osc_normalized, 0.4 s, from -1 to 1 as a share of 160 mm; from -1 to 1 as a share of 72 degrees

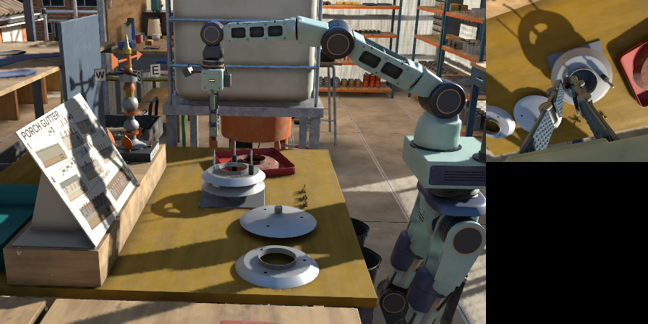R 700 17 1112, 0 0 -100, -2 -100 0, 15. Base. Camera 556 1664 1548, 3 -95 -31, -100 -4 1

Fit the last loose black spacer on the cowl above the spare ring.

[0.007, 0.000, -0.085, 0.000, 0.000, 0.000, 0.90, 0.000, 0.000, 0.000]
